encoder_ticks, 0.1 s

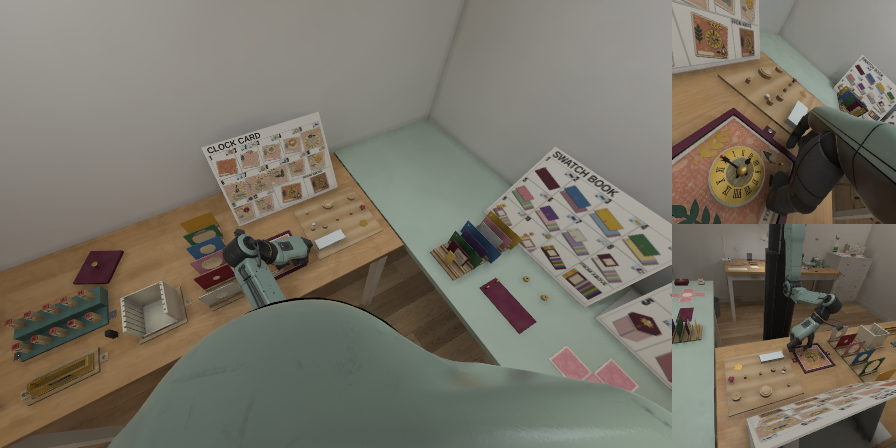R joints -16 5 102 -40 -104 81, 525 -6 12, 1 -3 -100, 25 -97 4, 27, tips 22 25 129, 22 89 131, 8 53 81, -13 49 73. Torso joints 664. Base. Camera 98 -21 832, 53 -17 -83, -30 -96 0
1861,2102,3206,1589,868,2968,27,22,25,129,22,89,131,8,53,81,-13,49,73,664,0,0,2048

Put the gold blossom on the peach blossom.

1856,2102,3229,1584,846,2956,26,22,25,129,22,88,130,8,53,87,-13,48,78,664,0,0,2048
